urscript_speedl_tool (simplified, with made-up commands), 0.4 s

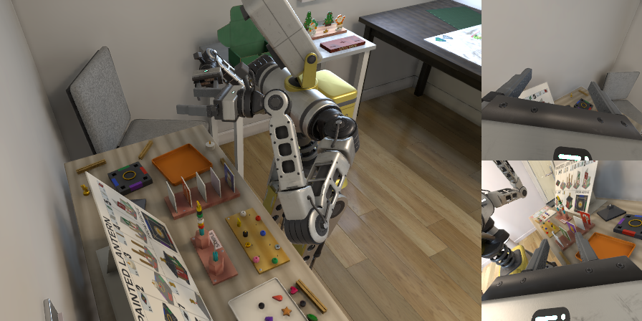R -137 752 1288, 1 27 -96, -98 17 3, 51. L -126 490 817, -98 7 21, 22 19 96, 110. Base. Camera 1003, -1 64 77, 100 1 0

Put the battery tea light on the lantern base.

right: speedl(in_tool([-0.231, 0.044, 0.031, 0.08, -0.35, -0.22]), a=5)
right: rq_move(137)
left: speedl(in_tool([0.000, 0.000, 0.000, 0.00, 0.00, 0.00]), a=5)
left: rq_move(0)
set_base([0.000, 0.000, 0.000])
